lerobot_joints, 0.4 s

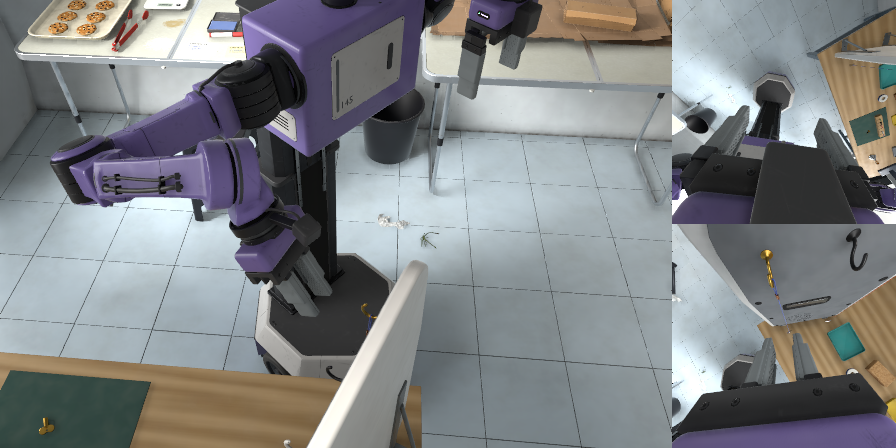R joints 106 101 101 117 68 102 -32, 441 -441 450, 48 15 -86, 31 -95 1, 26. L joints 155 -8 54 60 27 -122 92, 420 -62 607, 0 0 -100, 0 -100 0, 94. Torso joints 821. Camera 767 -715 1077, -47 46 -75, 70 71 -1
{"right_j1.pos": 106.2, "right_j2.pos": 100.7, "right_j3.pos": 100.5, "right_j4.pos": 116.7, "right_j5.pos": 67.7, "right_j6.pos": 101.8, "right_j7.pos": -31.7, "right_grip.pos": 28, "left_j1.pos": 155.3, "left_j2.pos": -7.7, "left_j3.pos": 53.7, "left_j4.pos": 60.1, "left_j5.pos": 26.7, "left_j6.pos": -122.3, "left_j7.pos": 92.4, "left_grip.pos": 100, "t1.pos": 821.2}

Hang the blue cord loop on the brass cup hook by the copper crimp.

{"right_j1.pos": 104.5, "right_j2.pos": 105.7, "right_j3.pos": 104.3, "right_j4.pos": 119.2, "right_j5.pos": 68.9, "right_j6.pos": 104.5, "right_j7.pos": -35.1, "right_grip.pos": 28, "left_j1.pos": 155.4, "left_j2.pos": -7.8, "left_j3.pos": 53.5, "left_j4.pos": 60.0, "left_j5.pos": 26.9, "left_j6.pos": -122.3, "left_j7.pos": 92.3, "left_grip.pos": 100, "t1.pos": 821.0}
